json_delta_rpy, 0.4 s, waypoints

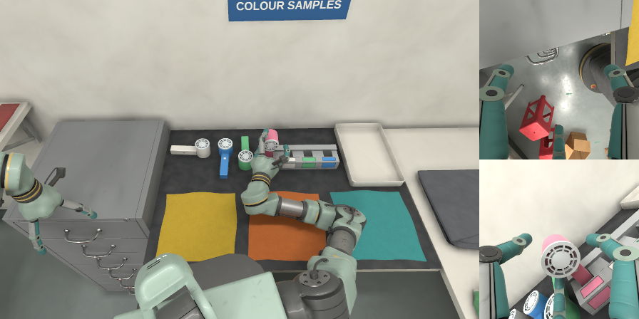R 584 -315 141, 87 -49 0, -16 -30 -94, 93, tips 0 -54 146, 47 28 147, -47 27 147. L 438 344 175, 0 0 -100, 0 -100 0, 142, tips 0 82 147, 71 -41 147, -71 -41 147. Base. Camera -44 -46 892, 61 -15 -78, -26 -96 -2

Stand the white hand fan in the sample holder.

{"right": {"position": {"x": -3.3, "y": 1.9, "z": 0.2}, "grip": 0.69, "thumb": {"thumb_x": 0.0, "thumb_y": -2.1, "thumb_z": -0.1}, "index": {"index_x": 2.4, "index_y": 1.1, "index_z": -0.2}, "middle": {"middle_x": -2.4, "middle_y": 1.5, "middle_z": -0.2}}, "left": {"position": {"x": 0.0, "y": 0.1, "z": 0.0}, "rotation": {"roll": 0.0, "pitch": -0.1, "yaw": 0.0}}, "base": {"forward": 0.1, "left": 0.1, "turn_left": 0.0}}
